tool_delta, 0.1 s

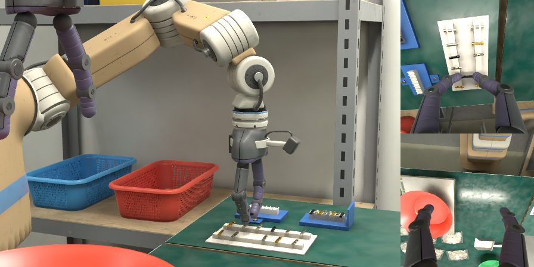R -150 80 612, 0 100 0, 36 0 93, 126, tips 0 -74 146, 0 74 147. L 83 309 1036, 0 100 0, -44 0 -90, 20, tips 0 18 146, 0 -18 146. Base. Camera 355, 0 16 99, 100 1 0

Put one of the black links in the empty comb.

R500500500 L484459496500500498485t500497499i500506498 B500500500
